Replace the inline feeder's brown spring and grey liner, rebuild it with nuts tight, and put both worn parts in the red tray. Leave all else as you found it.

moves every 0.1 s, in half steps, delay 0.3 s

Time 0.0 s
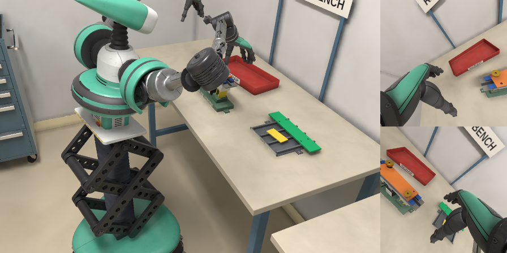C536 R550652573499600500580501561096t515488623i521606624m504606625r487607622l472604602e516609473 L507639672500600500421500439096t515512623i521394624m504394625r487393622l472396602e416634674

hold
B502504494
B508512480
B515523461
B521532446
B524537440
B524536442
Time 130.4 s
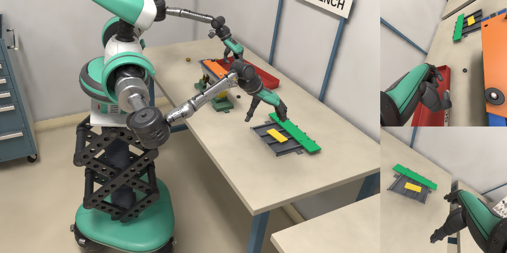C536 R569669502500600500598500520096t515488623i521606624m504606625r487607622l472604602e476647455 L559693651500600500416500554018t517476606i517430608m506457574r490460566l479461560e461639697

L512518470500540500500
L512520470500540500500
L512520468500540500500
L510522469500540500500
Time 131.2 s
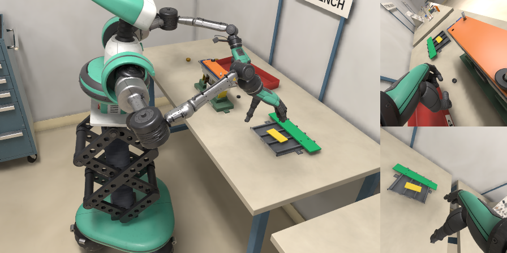C536 R569669502500600500598500520096t515488623i521606624m504606625r487607622l472604602e476647455 L563702638499600500459500591018t517476606i517430608m506457574r490460566l479461560e476647688

L512546470499538498500
L509558473502536499500
L506558483502524499500
L505548490500512500500
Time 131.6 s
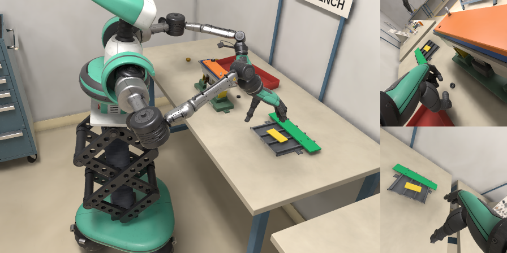C536 R569669502500600500598500520096t515488623i521606624m504606625r487607622l472604602e476647455 L566709632500600499486501599018t517476606i517430608m506457574r490460566l479461560e485651679

L501534497
L500520500
hold
hold
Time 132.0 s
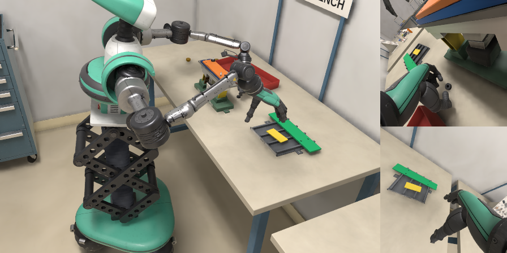C536 R569669502500600500598500520096t515488623i521606624m504606625r487607622l472604602e476647455 L567720628499600500501500600018t517476606i517430608m506457574r490460566l479461560e491658670

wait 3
L499502498
L499506496
L498508494
L498510494
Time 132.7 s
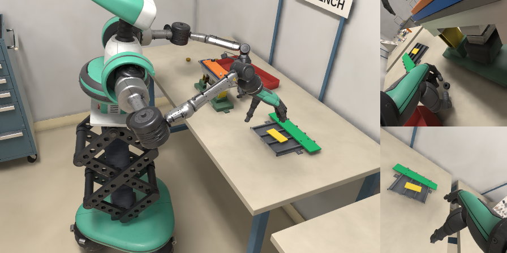C536 R569669502500600500598500520096t515488623i521606624m504606625r487607622l472604602e476647455 L567722628500600500501500600018t517476606i517430608m506457574r490460566l479461560e492659669

L499510496501502497500
L499510498
L498510501500500500500
L499512498
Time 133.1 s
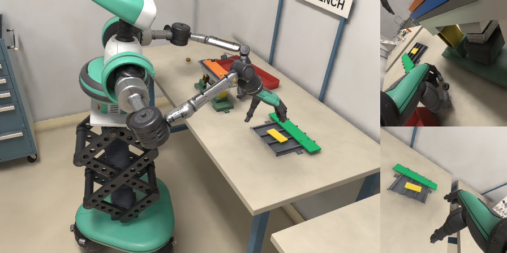C536 R569669502500600500598500520096t515488623i521606624m504606625r487607622l472604602e476647455 L567723628500600500501500600018t517476606i517430608m506457574r490460566l479461560e492660669

L500510500
L500498500
hold
hold
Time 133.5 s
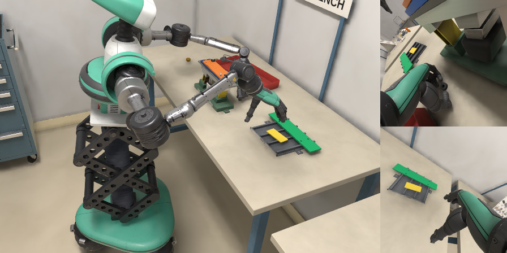C536 R569669502500600500598500520096t515488623i521606624m504606625r487607622l472604602e476647455 L567725627500600500501500600017t517476606i517431607m506457574r490460566l479461560e492661669

hold
hold
hold
Lt500498501i500502500
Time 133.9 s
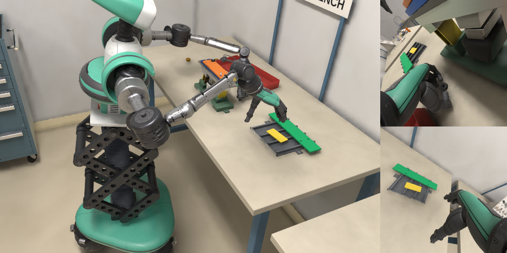C536 R569669502500600500598500520096t515488623i521606624m504606625r487607622l472604602e476647455 L567725627500600500501500600018t517476606i517430608m506457574r490460566l479461560e492661669

Lt500495501i500505500
hold
Li501505500
Li501505500
Lt500498499i501505500
Lt500498499i500505500
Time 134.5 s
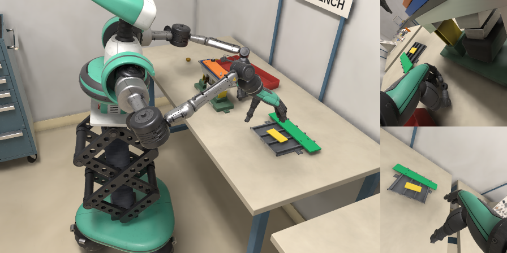C536 R569669502500600500598500520096t515488623i521606624m504606625r487607622l472604602e476647455 L567725627500600500501500600011t517472607i517435608m506457574r490460566l479461560e492661669

L498502501t500501499i500501499
Lt500498498i500502498m500500498r500500498l500500498
Li501502498m500500497r500500497
Lt501496499i501503499m500500497l501500497
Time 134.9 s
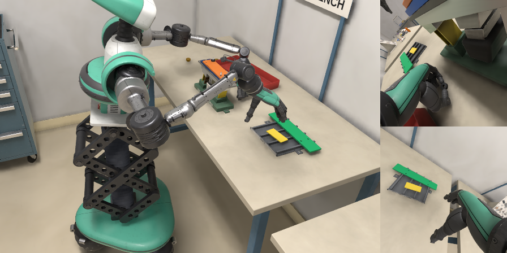C536 R569669502500600500598500520096t515488623i521606624m504606625r487607622l472604602e476647455 L567725627500600500501500600008t517471607i518439608m506457574r490460566l479461560e492661669

L500502500m500500497r500500497
Li500504499m500500497r500500497l501499498
Lt500498499m500500497l500500498
L500502500m500500497r500500497l500500498
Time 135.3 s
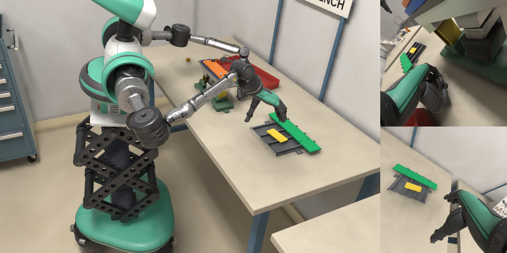C536 R569669502500600500598500520096t515488623i521606624m504606625r487607622l472604602e476647455 L567725627500600500501500600007t518470606i519439607m506456571r490460563l479461557e491661669

hold
Lm500500497r500499498l500499498
hold
hold
L502490499t499499499m500499499r500499499l500499499
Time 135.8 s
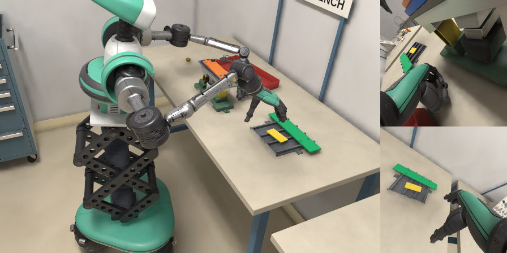C536 R568669502500600500598500520096t515488623i521606624m504606625r487607622l472604602e476647455 L567725627500600500501500600006t518469606i518439607m506456566r490460559l479460554e491661669

L503480501
L503472501
L501472502
L503470501
L503470501
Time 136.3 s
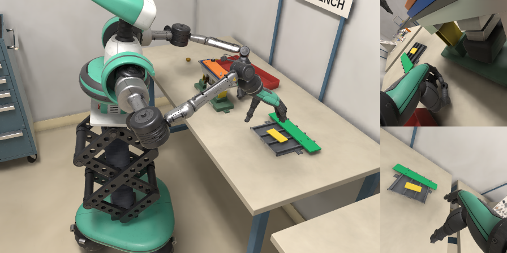C536 R569669502500600500598500520096t515488623i521606624m504606625r487607622l472604602e476647455 L567724627500600500501500600007t518469606i518439608m506456564r490459558l478459552e492660669

L503474501
L503478501
L503484501
L500488500
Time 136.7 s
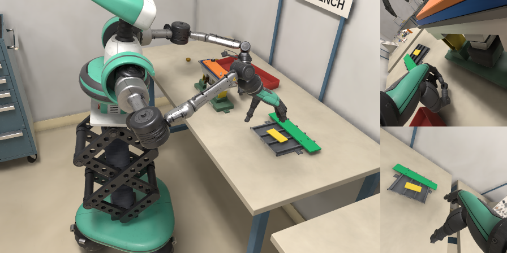C536 R569669502500600500598500520096t515488623i521606624m504606625r487607622l472604602e476647455 L567718628500600500501500600007t518469606i518439608m506455564r490458558l478459552e492658669

hold
hold
hold
hold
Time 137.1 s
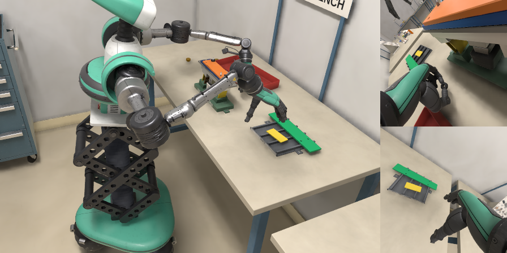C536 R569669502500600500598500520096t515488623i521606624m504606625r487607622l472604602e476647455 L568714628500600500501500600007t518469606i518439608m506455564r490458558l478459552e492657669

B500500501
B500500511
B500500528
B500500547
B500500557
B500500558
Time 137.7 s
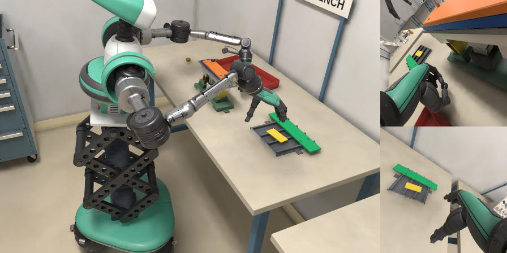C536 R569669503500600500598500521096t515488623i521606624m504606625r487607622l472604602e477647455 L567714629500600500501500600007t518469606i518439608m506455564r490458558l478459552e491657670

B500500549
B500500533
hold
hold
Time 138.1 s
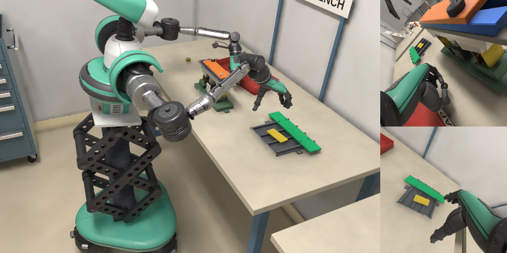C536 R578669526500600500594500535096t515488623i521606624m504606625r487607622l472604602e494647464 L558714649500600500486500599007t518469606i518439608m506455564r490458558l478459552e476657678

hold
hold
hold
L498486501
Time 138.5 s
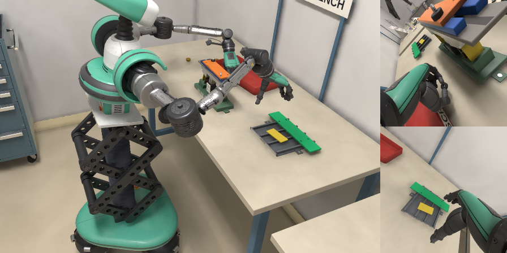C536 R581669534500600500591500541096t515488623i521606624m504606625r487607622l472604602e500647468 L553714657500600500480500598007t518469606i518439608m506455564r490458558l478459552e470657681

L500470500
L500460500
L499458503500498500500
L493460515500490500500
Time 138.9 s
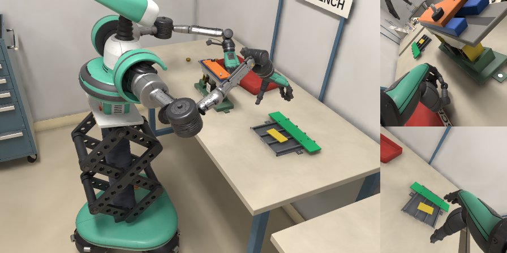C536 R581669534500600500591500541096t515488623i521606624m504606625r487607622l472604602e500647468 L553713657500600500480500598007t518469606i518439608m506455564r490458558l478459552e470656681

L487464528500480500500
L482474543500468500500
L480484550500462500500e448486545
L478492555498462501500e445488542
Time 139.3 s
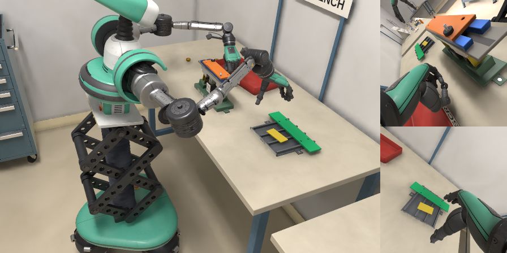C536 R581669534500600500591500541096t515488623i521606624m504606625r487607622l472604602e500647468 L553705657500600500477500597007t518469606i518439608m506455564r490458558l478459552e469653683

L478496555498462501500
L480498554500460500500
L480500554500460500500
L480502554500462500500
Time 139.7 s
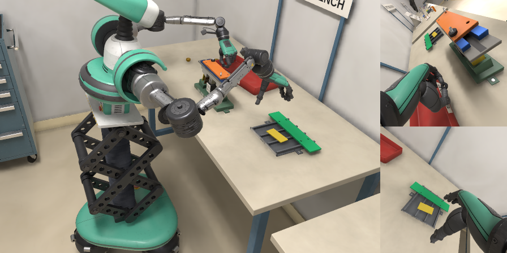C536 R581669534500600500591500541096t515488623i521606624m504606625r487607622l472604602e500648468 L549701667500600500454500589007t518469606i518439608m506455564r490458558l478459552e458650692

L478504555500462500500
L478504555500460500500
L479504553500460500500i501505498r499499499e453490517
L479506553500462500500e456488514
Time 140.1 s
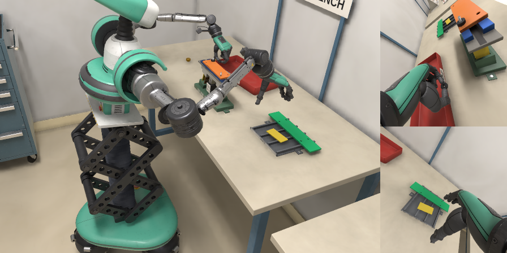C536 R581669534500600500591500541096t515488623i521606624m504606625r487607622l472604602e500648468 L545701679500600500431500573007t518469606i518439608m506455564r490458558l478459552e448650698

L480508554500462500500
L478510555500460500500
L480512554500460500500
L479512553500462500500
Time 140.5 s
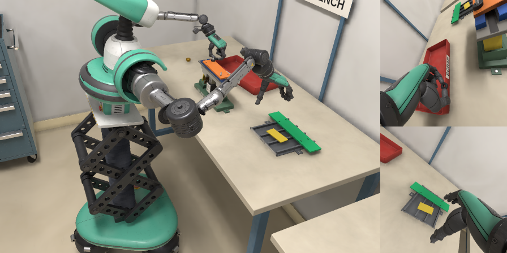C536 R581669534500600500591500541096t515488623i521606624m504606625r487607622l472604602e500648468 L540703690500600500414500551007t518469606i518439608m506455564r490458557l478459552e438648702

L479514553500462500500
L480514554500460500500
L478516555501460502500
L480520554501460502500
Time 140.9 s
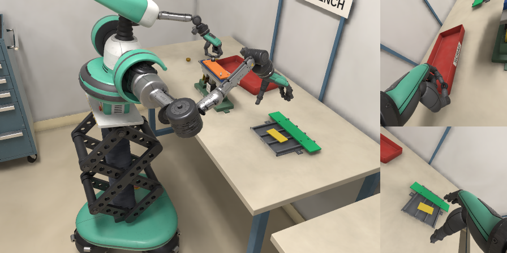C536 R581669534500600500591500541096t515488623i521606624m504606625r487607622l472604602e500648468 L536705701500600500403500525007t518469606i518439608m506455564r490458557l478459552e430648703

L480522554502462499500e484494502
L478526555502462499500e484496502
L480528554500460500500
L479544553500462500500
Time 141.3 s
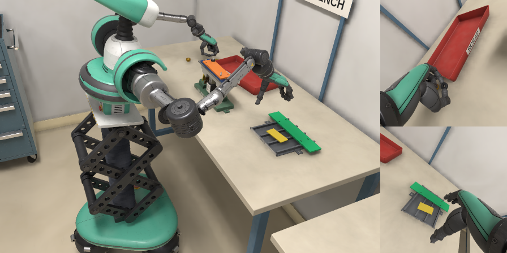C536 R581669534500600500591500541096t515488623i521606624m504606625r487607622l472604602e500648468 L531709712500600499400500496007t518469606i518439608m506455564r490458557l478459552e425648704

L483552547500466500500
L488556530500476500500
L495546515
L498532505
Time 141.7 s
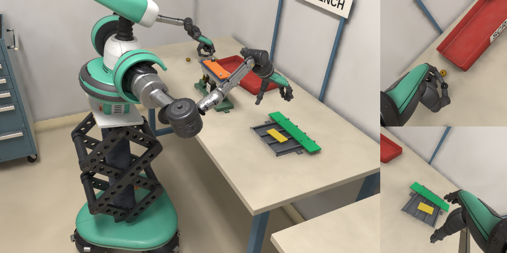C536 R581669534500600500591500541096t515488623i521606624m504606625r487607622l472604602e500648468 L527715723500600500405500469007t518469606i518439608m506455564r490458557l478459552e422649704

L500520500
L501508497
hold
L499506498501500502500
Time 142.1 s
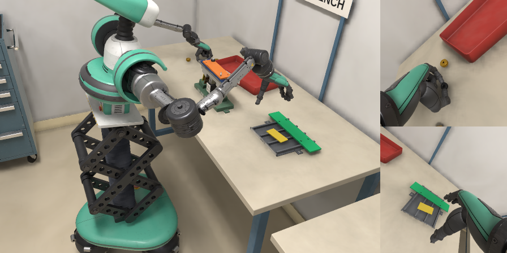C536 R581669534500600500591500541096t515488623i521606624m504606625r487607622l472604602e500648468 L525725728500600499409500459007t518469606i518439608m506455564r490458557l478459552e423651704

hold
hold
Lt499499500i500504499
L499504498t500499500i500501500
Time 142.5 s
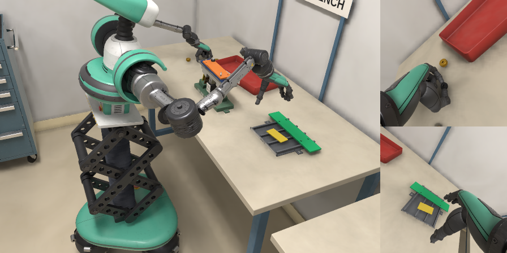C536 R581669534500600500591500541096t515488623i521606624m504606625r487607622l472604602e500648468 L525725728501600500409501459007t518469606i518439607m506455564r490458557l478459552e423652704

Lt500501500i500499500
L500500500t500502500i500499500
L500486500t500503500i500498500
L500470500t500503500i500497500
L501452497t499506500i499493500m500500502r500501501l500501501
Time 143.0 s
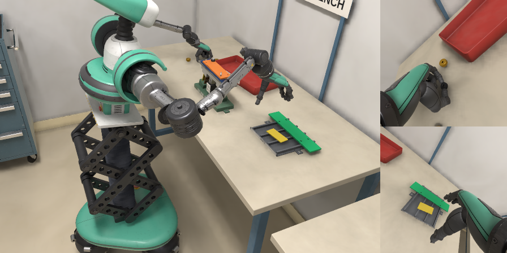C536 R581669534500600500591500541096t515488623i521606624m504606625r487607622l472604602e500648468 L525725728500600500409500459007t517469606i518439607m506455564r490458557l478459552e423652704

L499442492t500504500m500501505r500502503l500501504
L499426479t500502500m500500506r501503504
L501414463m500500506r500501506e487474500
L503412445m500500505l500500502e489474500
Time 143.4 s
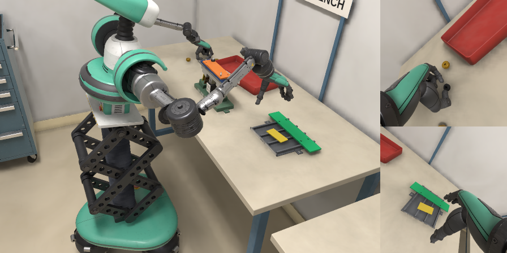C536 R581669534500600500591500541096t515488623i521606624m504606625r487607622l472604602e500648468 L525720727500600500409500459014t517474606i518435607m506455565r490458557l478459552e422650704

L504418430r500499503e497474499
L504428420r500500502l500500502
L507434414r500500502
L507444410l501500501
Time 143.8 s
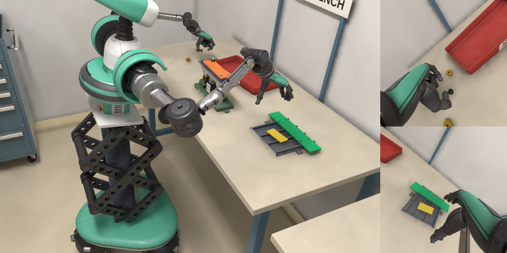C536 R581669534500600500591500541096t515488623i521606624m504606625r487607622l472604602e500648468 L526704721500600500409501459018t517476606i517431607m506456572r490460564l478460556e419646705

L508446405
L507452404l501501501
L506454402m500500501
L508460399e540470492
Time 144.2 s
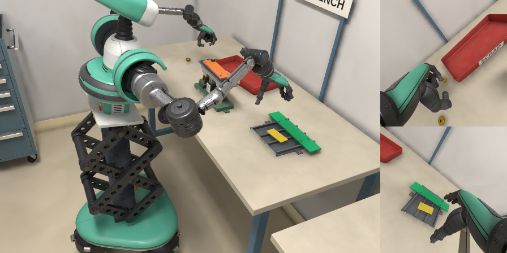C536 R581669534500600500591500541096t515488623i521606624m504606625r487607622l472604602e500647468 L527690703500600500409501459017t517476606i517431607m506456574r490460566l478460558e420642704

L508464399e544470486
L507468397e549468484
L507474397
L509476397
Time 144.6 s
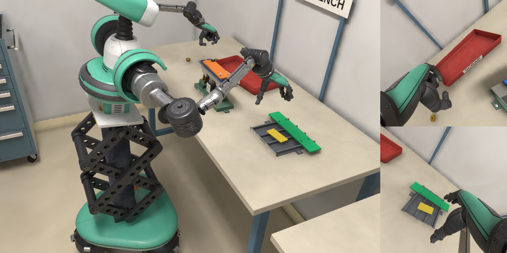C536 R581669534500600500591500541096t515488623i521606624m504606625r487607622l472604602e500647468 L529681683500600500409500459017t517476606i517431607m506456574r490460566l479461559e426638703

L508482395
L507494397e563472468
L507506408
L505520438
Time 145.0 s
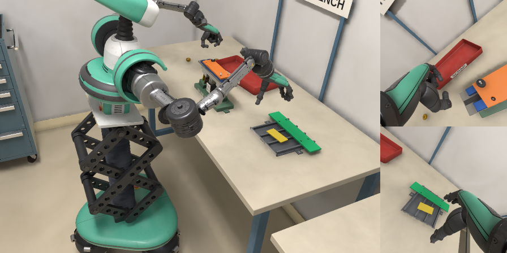C536 R581669534500600500591500541096t515488623i521606624m504606625r487607622l472604602e500647468 L531675662500600500409500459017t517476606i517431607m506456575r490460566l479461559e437632700

L502528471
L499524492
L500514500
L500506500
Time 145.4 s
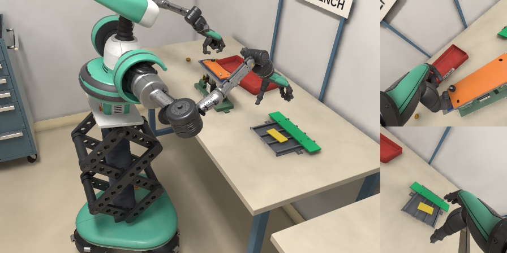C536 R581669534500600500591500541096t515488623i521606624m504606625r487607622l472604602e500648468 L533675643500600500409500459017t517476606i517431607m506456575r490460566l479461559e449628694

L500502500
hold
hold
hold
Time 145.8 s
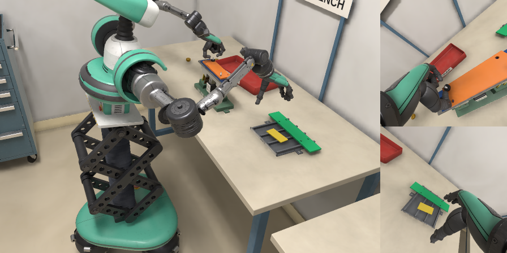C536 R581669534500600500591500541096t515488623i521606624m504606625r487607622l472604602e500648468 L533679642500600500409500459017t517476606i517431607m506456575r490460566l479461559e450629694

L500502500
L500506500501500502500
L500510500
L500512500
L500512500
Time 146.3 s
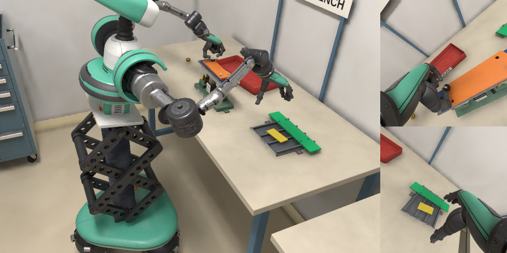C536 R581669534500600500591500541096t515488623i521606624m504606625r487607622l472604602e500648468 L533679642500600500409500459017t517476606i517431607m506456575r490460566l479461559e450630694

L500512500
L500512500
L499512498
L498510501
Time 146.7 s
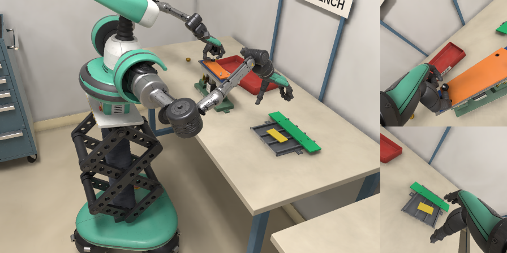C536 R581669534500600500591500541096t515488623i521606624m504606625r487607622l472604602e500648468 L533682642499600500409499459017t517476606i517431607m506456575r490460566l479461559e450630694

L498510501
L500498500t500500501
hold
hold
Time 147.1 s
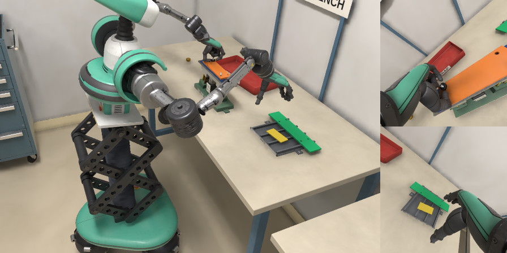C536 R581669534500600500591500541096t515488623i521606624m504606625r487607622l472604602e500648468 L533684642499600500409499459017t517475606i517431607m506456575r490460566l479461559e451631694

hold
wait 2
Lt500495500i500505500
hold
L498500501
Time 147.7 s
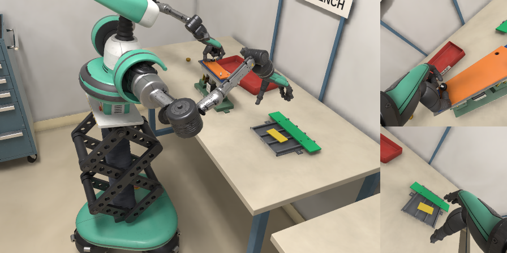C536 R581669534500600500591500541096t515488623i521606624m504606625r487607622l472604602e500648468 L533683642499600500409499459017t517475606i517431607m506456575r490460566l479461559e451631694

Li501505500
Lt500499500
Lt500498500i500505500
Lt500501500i500501500
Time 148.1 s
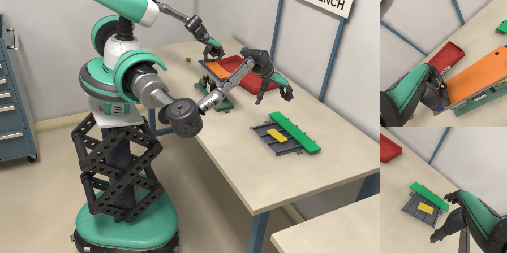C536 R581669534500600500591500541096t515488623i521606624m504606625r487607622l472604602e500648468 L532683642499600500409499459010t517471606i518435608m506456575r490460566l479461559e451631694

L500502500t500499499i500502499m500500498r500500498l500500499
Lt501498498i501502498m500500497r500500497l500500497
Lt501496498i501504498m500500497
Lm500500497r500500497l501499498
Lt500498500m500500497r500500497l501499498
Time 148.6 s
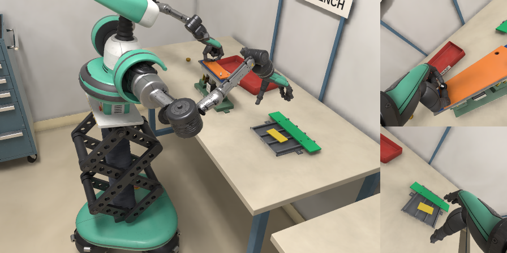C536 R581669534500600500591500541096t515488623i521606624m504606625r487607622l472604602e500648468 L532683642499600500409499459009t517471606i518438608m507456574r490460566l479461559e450631694

L500502500m500500497l501499498
Lm500500497r500500497l500500498
hold
Lm500500497r500499498l500500498
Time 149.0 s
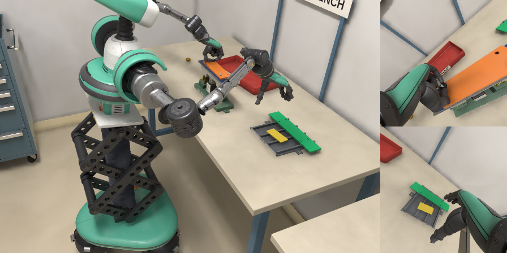C536 R581669534500600500591500541096t515488623i521606624m504606625r487607622l472604602e500648468 L532684642499600500409499459007t518469606i518438607m507456570r490460562l479460556e450631694

hold
hold
L500486500m500499499r500499499l500499499
L500472500
L500460500
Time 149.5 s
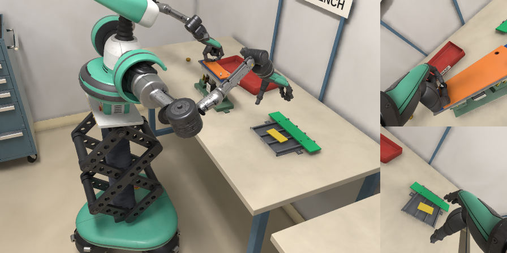C536 R581669534500600500591500541096t515488623i521606624m504606625r487607622l472604602e500648468 L532684642499600500409499459006t518468606i518438607m507456565r490459559l479460553e451632694

L500458504
L496458525
L491464552
L487480581e442506528
